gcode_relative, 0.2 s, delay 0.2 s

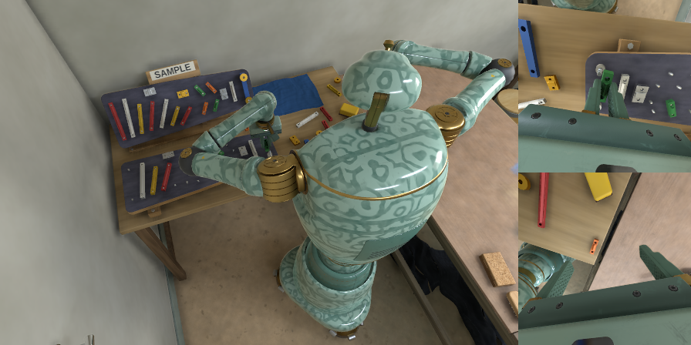R 389 -310 176, 1 1 -100, 56 -83 0, 110. L 383 176 123, 0 -1 -100, 15 99 -1, 13. Base. Camera -357 405 1120, 53 -14 -84, -32 -94 -5

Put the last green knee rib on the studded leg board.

T2 G91 G1 X1.7 Y44.9 Z-1.1 A-0.4 B-0.1 C-7.5 S0.4
